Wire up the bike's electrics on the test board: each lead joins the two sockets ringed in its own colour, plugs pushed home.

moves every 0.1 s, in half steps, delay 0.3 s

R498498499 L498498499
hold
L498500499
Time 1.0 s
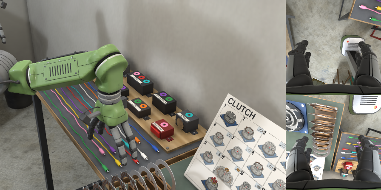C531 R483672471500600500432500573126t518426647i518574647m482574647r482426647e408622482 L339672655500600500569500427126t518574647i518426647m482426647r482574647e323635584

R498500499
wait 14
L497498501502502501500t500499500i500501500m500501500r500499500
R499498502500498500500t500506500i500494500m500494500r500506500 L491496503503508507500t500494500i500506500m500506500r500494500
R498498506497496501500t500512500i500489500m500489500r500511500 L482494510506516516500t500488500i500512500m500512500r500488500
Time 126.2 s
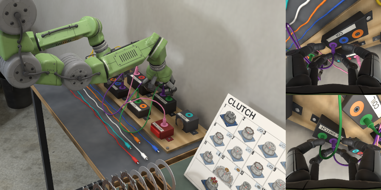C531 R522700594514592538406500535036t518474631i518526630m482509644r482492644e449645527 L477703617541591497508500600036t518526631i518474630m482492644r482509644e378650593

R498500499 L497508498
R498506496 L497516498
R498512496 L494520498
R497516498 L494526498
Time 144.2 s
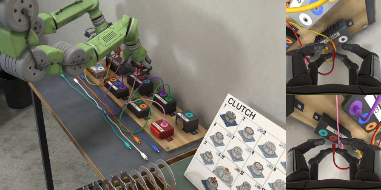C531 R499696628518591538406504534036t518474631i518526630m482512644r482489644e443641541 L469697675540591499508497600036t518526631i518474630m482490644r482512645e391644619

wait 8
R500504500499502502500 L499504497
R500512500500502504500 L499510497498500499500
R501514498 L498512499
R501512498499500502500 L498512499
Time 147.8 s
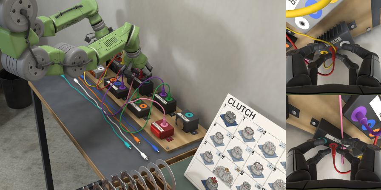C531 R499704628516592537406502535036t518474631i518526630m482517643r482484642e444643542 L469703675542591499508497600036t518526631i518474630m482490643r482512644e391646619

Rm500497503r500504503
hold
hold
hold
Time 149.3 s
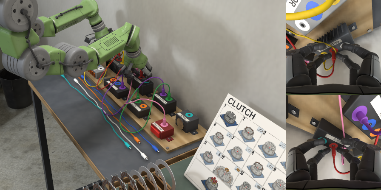C531 R499704628516592537406502535036t518474631i518526630m482516647r482484646e444642542 L469705675541591498508498600036t518526631i518474630m482486642r482516644e391646618

Lm500504503
Lm500502502
Lm500501502r500498501
hold
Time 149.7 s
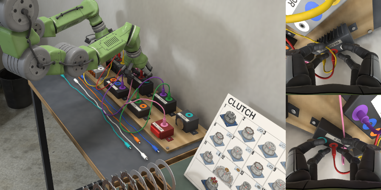C531 R499704628516592537406502535036t518474631i518526630m482516647r482484646e444642542 L469705675541591498508498600036t518526631i518474630m482481644r482520645e391646618

hold
hold
R498488499 L501486498499500502500
R498478499502500501500 L501474498
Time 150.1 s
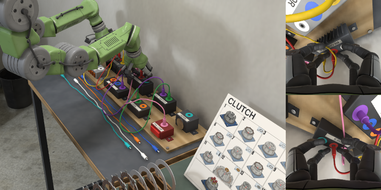C531 R499704628516592537406502535036t518474631i518526630m482517647r482484646e444642542 L469705675541591498508498600036t518526631i518474630m482484647r482517647e391646618

R497474501503500502500 L502470501497500501500
R498476499 L500472500
R500482500 L501482498
hold
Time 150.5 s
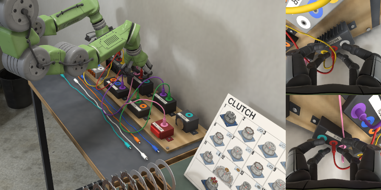C531 R499701628515591537406501535036t518474631i518526630m482517647r482484646e444642542 L469701675540592498508499600036t518526631i518474630m482484647r482516647e392645619

hold
L498498499
hold
hold
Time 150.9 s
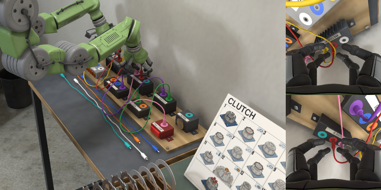C531 R499698629515591538406501535036t518474631i518526630m482516647r482484646e444641542 L470699675540592497508500600036t518526631i518474630m482484647r482516647e392643620

R498498496 L499498497
hold
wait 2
Lm500518493r500482493
hold
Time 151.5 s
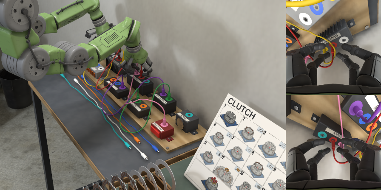C531 R499698628515591538406501535036t518474631i518526630m482516647r482484646e444641542 L470699675540592497508500600036t518526631i518474630m482484647r482516647e392643620

Lm500516493r500484493
Lm500518491
hold
Lr500484492
hold
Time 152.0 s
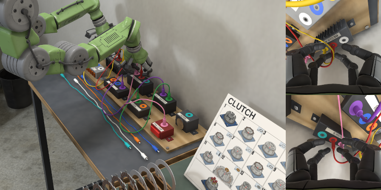C531 R499698628515591538406501535036t518474631i518526630m482516647r482484646e444641542 L470699675540592497508500600036t518526631i518474630m482489645r482510644e392643620

hold
hold
Rm500482493r500517494
hold
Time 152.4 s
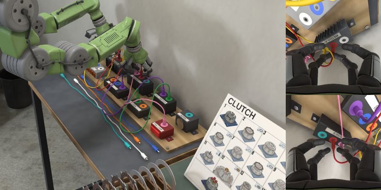C531 R499698628515591538406501535036t518474631i518526630m482516647r482484646e444641542 L470699675540592497508500600036t518526631i518474630m482490645r482508643e392643620

Rm500484493r500516494
Rm500483491r500517492
Rr500517491
hold
hold
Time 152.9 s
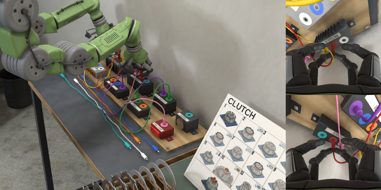C531 R499698628515591538406501535036t518474631i518526630m482509644r482491644e444641542 L470699675540592497508500600036t518526631i518474630m482490645r482508643e392643620

hold
hold
R499506494 L498508499
R498516492 L497516498
R498522492 L495522497
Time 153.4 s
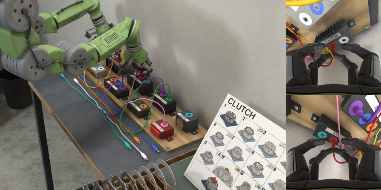C531 R499698628515591538406501535036t518474631i518526630m482509644r482492644e444641542 L470699675540592497508500600036t518526631i518474630m482490645r482508643e392643620

R497526493 L495526497
R499528494 L497530498
R500532496 L497534498
R499536497 L496536495
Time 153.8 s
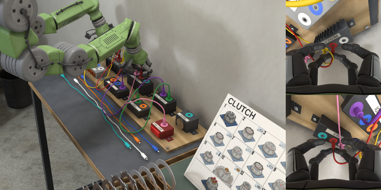C531 R499699628515591539406501535036t518474631i518526630m482508643r482491643e443642542 L470699675541591497508499600036t518526631i518474630m482490644r482507643e392644620

R498540496 L498536496
R499532497 L498534496
R499532497 L499534494
hold
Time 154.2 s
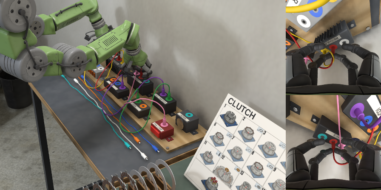C531 R499701627516590540406501535036t518474631i518526630m482508643r482491643e443642541 L469701675542591498508499600036t518526631i518474630m482491643r482508643e392644620

hold
R499522497 L499524497
R500514496 L499516497
R499506497 L501508498
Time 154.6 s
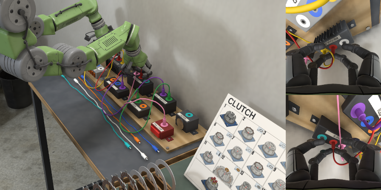C531 R499701628516590541406501535036t518474631i518526630m482508643r482491643e444643542 L469701675543590498508498600036t518526631i518474630m482491643r482508642e392645620

R499500497 L501502498
R499500497 L499502497
L499502497
hold
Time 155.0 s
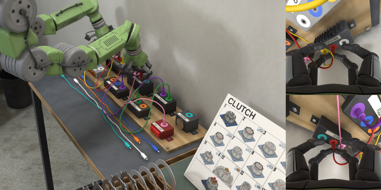C531 R499701628515591539406501535036t518474631i518526630m482508643r482491643e444642542 L469701675541591497508500600036t518526631i518474630m482490643r482508643e392644620

hold
Lm500491499r500511501
Lm500492498r500509499
Lm500492498
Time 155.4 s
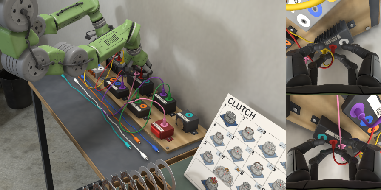C531 R499701628515591538406501535036t518474631i518526630m482508643r482491643e444642542 L469701675541591497508500600036t518526631i518474630m482490644r482507643e392644620

Lm500492501r500509501
Lm500498503r500503503
Lm500502503r500500503
Lm500504503r500498503
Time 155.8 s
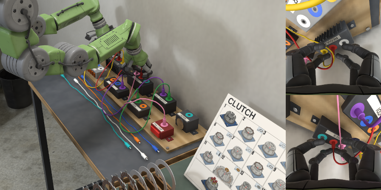C531 R499701628515591538406501535036t518474631i518526630m482508643r482491643e444642542 L470701675540592497508500600036t518526631i518474630m482484642r482515642e392644620

Lm500503502r500498502
hold
Lr500499500
hold
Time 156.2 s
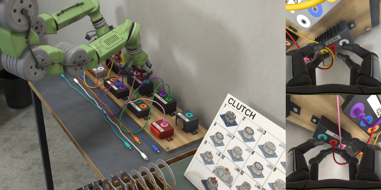C531 R499701628515591538406501535036t518474631i518526630m482508643r482491643e444642542 L470701675540592497508500600036t518526631i518474630m482483645r482518645e392644620

hold
Rm500502499r500498499
Rm500508498r500492498
Rr500492498
